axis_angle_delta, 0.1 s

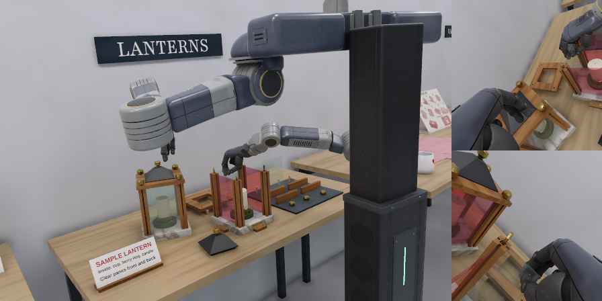R 504 71 177, 30 12 -94, 87 38 33, 0, tips 20 55 114, 21 66 127, 4 62 125, -10 40 66, -22 39 60. L 411 341 325, 0 -1 -100, -85 52 0, 62, tips 15 -8 125, 24 -85 125, 6 -85 126, -10 -40 66, -21 -39 60. Base. Camera -669 716 591, 86 -46 -23, -49 -87 -8

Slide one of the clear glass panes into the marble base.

right position: 0.0 0.0 -0.7; rotation: 0.74 -0.54 0.41 0.1; thumb: 0.1 1.1 -0.7; index: 0.0 -0.9 -0.2; middle: 0.0 -0.5 -0.2; ring: -0.1 0.0 0.0; little: 0.1 0.0 -0.1
left position: 0.0 0.0 0.0; gripper: 6.2; thumb: 0.0 0.1 0.0; index: 0.0 0.0 0.0; middle: 0.0 0.0 0.0; ring: 0.0 0.0 0.0; little: 0.0 0.0 -0.1
base: 0.0 0.0 0.0
